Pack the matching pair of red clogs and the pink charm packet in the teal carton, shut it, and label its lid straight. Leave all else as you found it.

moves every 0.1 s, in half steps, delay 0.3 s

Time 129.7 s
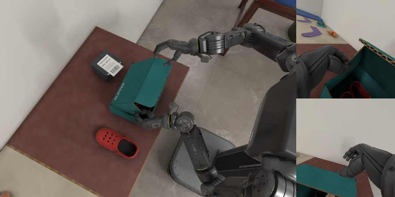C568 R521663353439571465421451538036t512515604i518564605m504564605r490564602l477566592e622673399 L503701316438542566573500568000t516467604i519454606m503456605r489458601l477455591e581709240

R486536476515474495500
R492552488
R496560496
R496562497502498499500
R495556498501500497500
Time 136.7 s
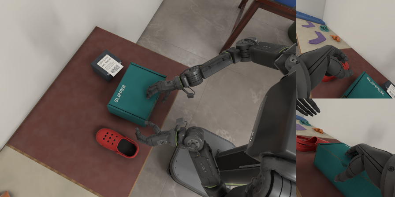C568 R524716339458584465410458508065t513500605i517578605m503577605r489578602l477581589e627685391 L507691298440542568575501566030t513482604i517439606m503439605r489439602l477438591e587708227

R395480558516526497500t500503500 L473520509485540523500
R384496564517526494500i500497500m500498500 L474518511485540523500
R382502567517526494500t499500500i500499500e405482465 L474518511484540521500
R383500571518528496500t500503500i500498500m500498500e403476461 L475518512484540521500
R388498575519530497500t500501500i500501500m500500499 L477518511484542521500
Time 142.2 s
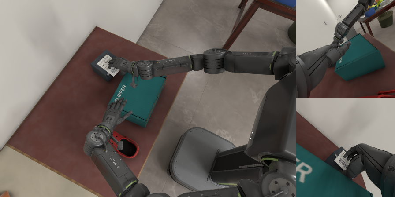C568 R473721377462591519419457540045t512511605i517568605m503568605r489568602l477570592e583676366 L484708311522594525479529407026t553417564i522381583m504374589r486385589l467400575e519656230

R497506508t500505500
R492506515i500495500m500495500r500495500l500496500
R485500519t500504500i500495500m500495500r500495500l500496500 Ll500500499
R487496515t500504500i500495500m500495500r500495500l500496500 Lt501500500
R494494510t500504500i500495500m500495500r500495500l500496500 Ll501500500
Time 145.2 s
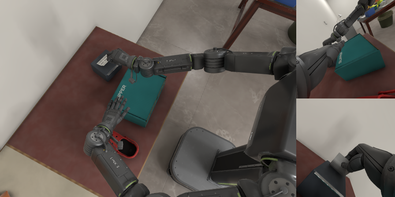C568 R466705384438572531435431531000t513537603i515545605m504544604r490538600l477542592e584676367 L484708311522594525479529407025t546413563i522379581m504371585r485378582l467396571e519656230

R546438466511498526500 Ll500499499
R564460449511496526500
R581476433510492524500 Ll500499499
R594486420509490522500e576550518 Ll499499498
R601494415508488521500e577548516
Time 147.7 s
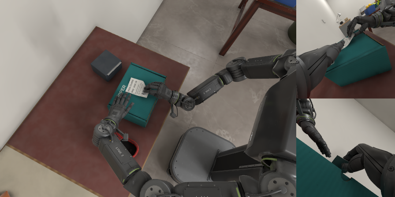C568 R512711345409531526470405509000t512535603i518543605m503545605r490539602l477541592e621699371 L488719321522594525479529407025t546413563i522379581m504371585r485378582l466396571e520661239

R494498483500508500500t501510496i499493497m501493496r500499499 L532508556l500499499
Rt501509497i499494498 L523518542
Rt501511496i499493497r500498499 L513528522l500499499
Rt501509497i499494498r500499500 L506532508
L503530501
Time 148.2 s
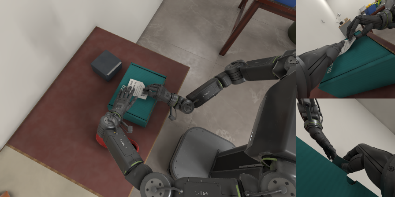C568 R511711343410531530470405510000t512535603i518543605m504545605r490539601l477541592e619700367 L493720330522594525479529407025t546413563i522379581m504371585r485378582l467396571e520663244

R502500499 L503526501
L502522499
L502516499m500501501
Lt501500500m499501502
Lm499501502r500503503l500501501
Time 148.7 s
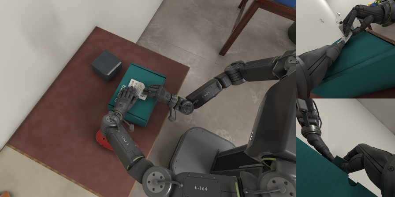C568 R511711343410531530470405510000t512535603i518543605m504544605r490538601l477541592e619700366 L493726331522594525479530407026t546413562i522379581m505370583r485377580l467396570e522666248

Lt499500500
Lt500500501m498503504r499503504
Lm498504505r499502503l499501501
Lt500500501r499503504l499502502
Lm498504505r499505505
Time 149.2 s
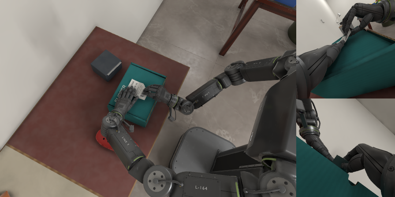C568 R511711343410531530470405510000t512535603i517543605m504544605r490538601l477541592e619700366 L493727332522594526479531407026t546412562i522379581m505369582r486376579l467395570e522667248

R501498502 Ll500503502
Lt501501501m498505505r499505506l500503503
Rt502510496i500493497m500494497l500499500 Lm498504505r499504505
Lm498505505l499501501
Lm498506506r499505506l500501502
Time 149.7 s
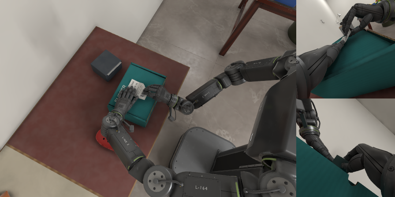C568 R510711343410531530470405510000t512535603i517543605m504544605r490538601l477541592e619700367 L493727332522594527479531407025t546412562i522379581m504370584r485377580l466397571e522667248

Lm498504505
Lm498506506l500502502
R500498500t501505499i499497499m500497499 L504508498r499506506l500503503
R500494500t500501500i499500500m501500500 Lm498504505
R498490501t500499500i500501500m500501500r500501500l500501500 Lm498506506
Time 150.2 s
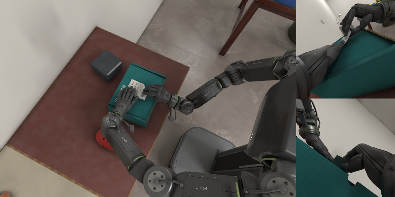C568 R510711343410531530470405510000t513535603i519543605m503544605r490538601l477540592e619700367 L493726332521594527479532407025t546412562i522379581m504370585r485377581l466397571e522667248

R498488501t500498500i500501500m500502500r500502500l500502500
R498486501t500498500i501502500m500503500r500503500l500503500 L504502496m498504504
R498484501t500498499i501503500m500504500r500504500l499504500 L507492496t501501501m498505505
R498482501t500492499i500511500m500509500r500513501l500513500 L513486494
R498480501t500485499i499515500m500513500r500516501l500519500e493494508 L520484490m499504504
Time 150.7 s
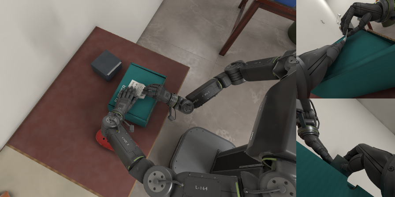C568 R510709343410531530470405510002t512530604i518545606m504546605r490540601l477541592e619700367 L493726332521594527479532407025t547413563i522379581m503372586r485378581l466397572e522667248

R498482501t500477499i499518500m500516500r500519501l500523500 L522492487l500499499
R498484501t501472498i499519500m500517501r500519500l501520500 L518502491t500500499m501501501l500498498
R498484501t501472497i500517500m500517501r500519500l499517499 L511514495t499499499m502497497
R498486501t501478496m500512500r500515500l500511499 L506520499r501501501
R500490500t502487498 L504520500m502497497r501501501
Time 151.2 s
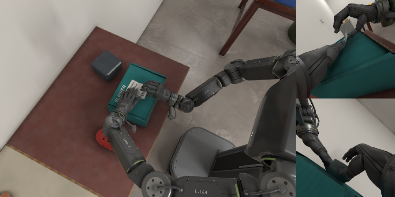C568 R509706343410531530470405510043t513508604i518564606m504564605r490561602l476566592e618699368 L496725330521594525479530407024t547413563i522379581m502375590r484382585l466398573e521665243

R500494500t501495499l501502499 Lm501498498r501501502
Rt501501501
Rt501504501i499500500
Rt501507501 Lr500505506
Rt501508501 Lr500506506
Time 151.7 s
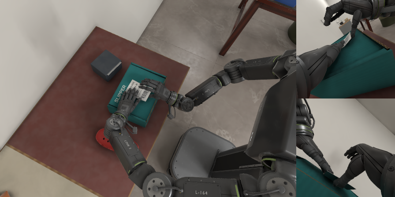C568 R509704343410531530470405510075t513488601i518576606m504576605r490576602l477575592e618699369 L496727330521594527480531407026t546413563i522379581m504370584r485376580l466396570e522667243

Li500500499r500506507l500502502
Rt501504501 Lm500501502r500506506
L504506500i501500500r500505505l500502502
Rt501502501 Li500500501m500502502
Lr500505505l500502503
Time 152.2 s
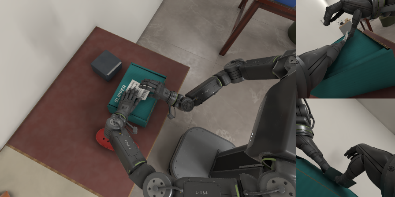C568 R509704343410531530470405510066t513498603i517576606m504576605r490576602l478574592e618699369 L496727330521594527480531407026t546413563i522379580m504370584r485377581l466396570e522667243

Rt501502500 Lm500502502r500506506
Li500500499
R504500500t501502500 Li500501500m499503502
R506498499 Lm499503503
R510498497t500502500 Li500501500l501502503
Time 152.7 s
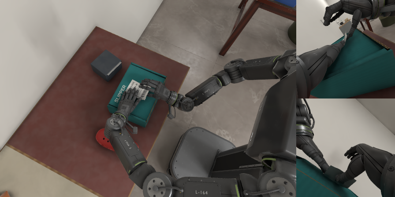C568 R509704343410531530470405510063t513500603i517576606m504576605r490576602l477575592e618699369 L496727330521594527480531407026t546413563i522379581m504370584r485377580l466396571e522667243

R511498495t500502500 Li500500499m500501501
R513498494t500503500 Lm500502502l501503503
R515498495 Li500500499l501504504
R515498495t500503500 Li500500499m499501502l500504504
R513498496t500503500 Li500501499r500505506l499502501
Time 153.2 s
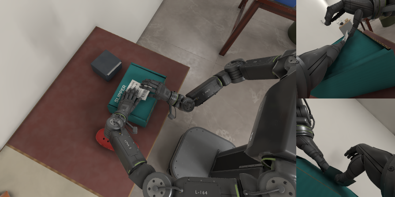C568 R510704343410531530470405510063t513500603i517576606m504576605r490576602l477575592e619699369 L496727330521594527479532407025t546413563i522379582m504371585r485378581l467397572e522667243

Rt500504500 Li500500498m499502502
R506498499t500500501 Li500500498m499502503r499505506
Rt500499501 Li500498497r499506507
Ll498501501
Lm499502502
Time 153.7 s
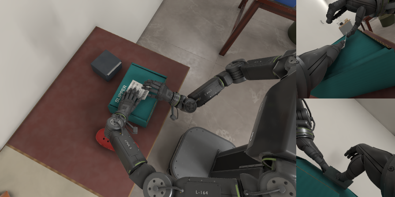C568 R512704342410531530470405510060t513504604i517576606m504576605r490576602l477576591e620700369 L497727330521594527479531407024t546413563i522381583m504371585r486377581l467397571e522667243

R504500500t500504500i500499500m500497500r500498500l500497500 Lm499502502r499506506
R522506489t500509500i500493500m500492500r500492500l500492500 Lr498505506
R542512481t500512500i500489500m500488500r500489500l500489500 Lm499501501
R559514489500498496500t500512500i500490500m500488500r500489500 Lm499502502r498506506
R566514508498494487500t500504500i500491500m500495500r500495500l499499499 L502504499r498507508l499501502
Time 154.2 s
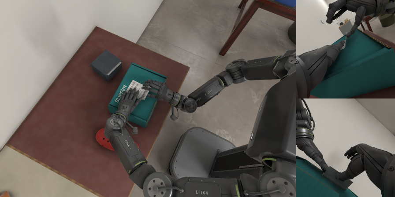C568 R513704341410531530470405510051t513508605i517572606m504571605r490572602l478570593e621700369 L497727330521594527479531407024t546413563i522381583m504371585r486377581l466397571e522667243

R565510533496488478500t500503500m500496500r500495500l499498500 L503494501r498507507
R563508547492482470500t499500500i500499500m499500500l500498500e569462577 L502484504495496498500m499503503r498506506l500502503
R558508554492480466500t500505499i500497499m500497500e567448585 L508482512495488498500r498507507
R552512555493478463500t500501500i500499500m500499500e557440584 L513490518496478500500m501500500r498505504l501500500
R544518552493478463500t500504500i500496500e548438575 L520496526497470499500m501498498r498503502
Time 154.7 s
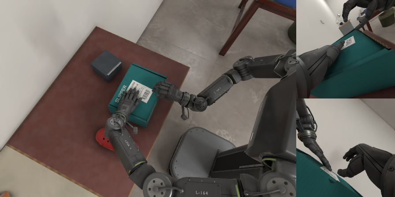C568 R525707344412542524459409510034t513515605i517562606m503562605r490562603l477564592e633698376 L497726330521594527479531407023t546413563i522381583m503372587r485380584l466397572e522666243

R534526546493480463500t501511498i500493499m500497499e534440564 L523500529497464499500r498502500
R517538534493482468500t500501500i501500500m499500500 L520502528499466498500r498501499l500499499
R498546523495484471500t500498500m500501500 L516506523499474498500r498500498
R488548512495488480500m500501500 L510514515499484498500r498498496
R488542508i500502500 L510522506r498497495
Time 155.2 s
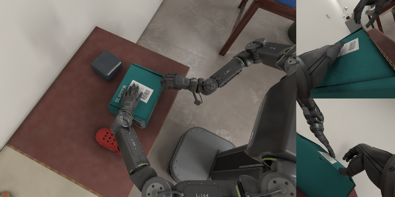C568 R534712354424564509436423506021t513524603i517556605m503559605r490561603l477563592e642686391 L500724335516594529499530405024t546413563i522381583m504371586r486384588l466397572e521663239

R493528504 L524520495497492499500r498497495
L545514487497490499500r497498495
L563508482497488499500r498498496
Rm500500501 L568506480497490499500r500499496l501502502
L571504476499492498500r501501499l501502502
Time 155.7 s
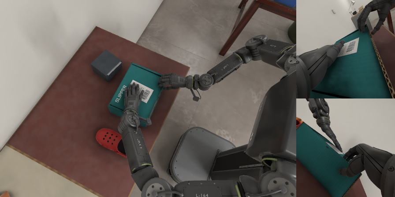C568 R532720356429571503429429504030t513518604i518560605m503561604r490561603l477563592e641685392 L503726336513594532508531405024t546413563i522381583m503371585r483377580l466396571e521663237

R500502500m500499501 L568504475i500499498l501502501
L569504473498496496500i500498497m500502502r502503505l500501501e480424528
L566502472496496497500r502501504e486436525
L564502471m501502503r502501503l500500501
Ri499500500m500498500 L556504473497498499500l500501502
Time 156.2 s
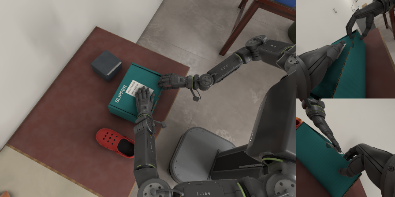C568 R532720356429571503430429504031t513518604i518561605m503562605r490561603l477563592e641685392 L517727332511594533514531406024t546413563i522381584m503370584r484377578l467396570e516649237

L539504481r501501502l500502502
Rm500497500 L522502489m500503503l500501501
Lm500504504l500501501
Li501499498r500503504l500502502
Lm500501501
